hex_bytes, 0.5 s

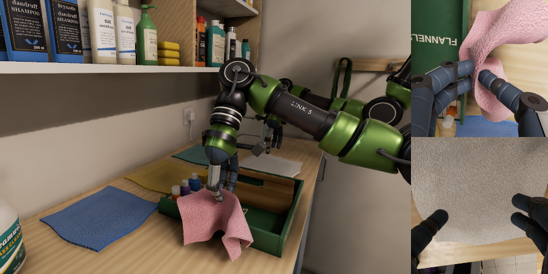R 278 304 941, 0 100 -1, 57 1 82, 71, tips 0 -45 145, 12 44 147, -12 43 146. L 40 255 465, 3 100 6, -48 7 -88, 3, tips 0 7 145, 12 -13 146, -12 -13 146. Base. Camera 386, 1 27 96, 100 -2 0

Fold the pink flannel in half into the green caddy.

8008008008008008006E380080080080080080080080080080770C90C8758187FFFFF800800800800800800800800800800800800
